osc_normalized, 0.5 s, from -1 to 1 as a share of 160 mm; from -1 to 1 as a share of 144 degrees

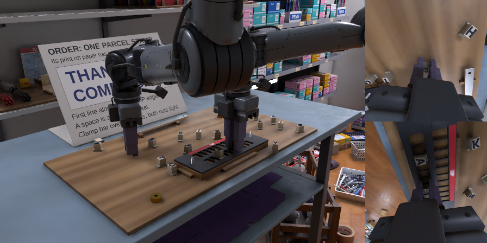R 208 -27 846, 0 0 -100, 100 -2 0, 15. L 403 137 830, 0 0 -100, 89 -46 0, 15. Base. Camera -245 574 1177, 68 -65 -34, -70 -72 -3

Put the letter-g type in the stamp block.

[-0.001, -0.001, 0.002, 0.000, 0.000, 0.000, 0.40, 0.000, 0.000, 0.003, 0.000, 0.000, 0.000, 1.00, 0.000, 0.000, 0.000]
